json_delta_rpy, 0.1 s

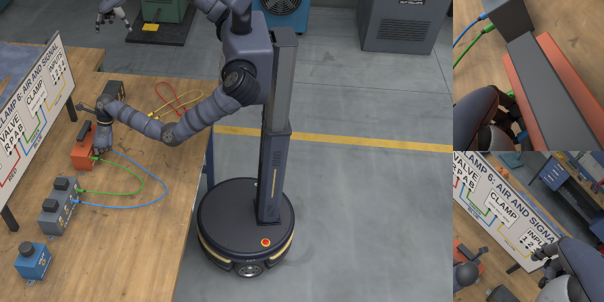R 510 -17 527, 0 0 -100, 100 0 0, 70, tips 15 -11 123, 15 103 124, 6 44 75, -10 40 68, -21 39 61. L 639 90 34, 12 -28 -95, -15 -95 26, 1, tips 16 -36 105, 19 -58 107, 6 -45 63, -10 -44 56, -22 -42 51. Base. Camera 218 1435 1366, -5 -70 -72, -100 8 0

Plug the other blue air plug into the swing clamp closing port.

{"right": {"grip": 0.52, "thumb": {"thumb_x": 0.0, "thumb_y": 3.3, "thumb_z": -0.2}, "index": {"index_x": 0.0, "index_y": -2.3, "index_z": -2.9}}, "left": {"position": {"x": 0.7, "y": -0.1, "z": 0.0}, "grip": 0.00, "thumb": {"thumb_x": -0.6, "thumb_y": 4.6, "thumb_z": 1.5}, "index": {"index_x": -0.8, "index_y": -4.0, "index_z": 1.6}}}
